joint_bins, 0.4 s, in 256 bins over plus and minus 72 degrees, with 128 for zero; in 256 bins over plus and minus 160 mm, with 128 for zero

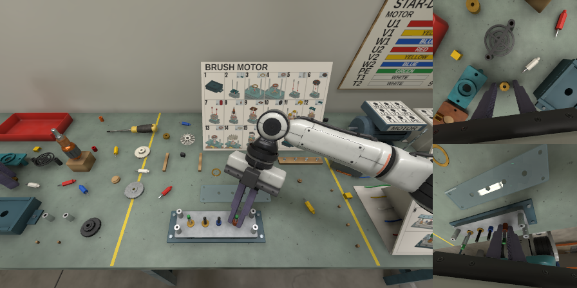R joints 61 30 -75 99 97 -90 95, 324 -51 46, -46 26 -85, -50 -86 0, 12. L joints 81 60 -107 33 108 -73 -74, 461 656 13, 0 0 -100, -71 -71 0, 40. Torso joints 383. Base. Head 0 48. Camera 149 0 530, 67 0 -74, 0 -100 0

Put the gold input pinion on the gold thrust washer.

128 128 128 128 128 128 127 1 128 128 128 128 128 128 128 1 128 128 128 128 128 128
